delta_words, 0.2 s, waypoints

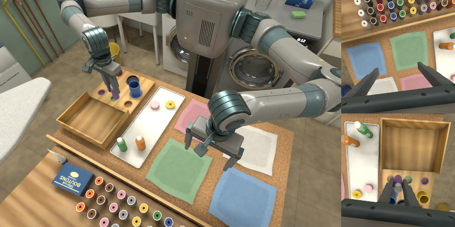R -248 641 564, 0 100 -1, -85 1 53, 29. L 128 581 231, 0 100 0, -85 0 53, 128. Base. Camera 1585, 1 82 57, 100 -2 0

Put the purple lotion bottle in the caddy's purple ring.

R left 56 away 46 tipaway 0 close 4 L right 0 tipaway 0 B500500500
